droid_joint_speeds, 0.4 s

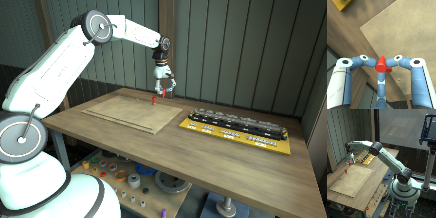R joints 99 46 62 14 66 -132, -101 -664 102, 1 -14 -99, 87 49 -6, 22, tips 0 -20 132, 16 9 132, -16 9 133. Torso joints 166. Base. Camera -548 171 414, 43 -81 -40, -88 -47 0

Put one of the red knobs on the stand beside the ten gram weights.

[0.39, 0.15, -0.13, 0.04, 0.07, -0.40, 0.95, 0.000, 0.000, 0.000, 0.000, 0.000, 0.000, 0.000, 0.000, 0.000, 0.000, 0.000, 0.000, 0.000]
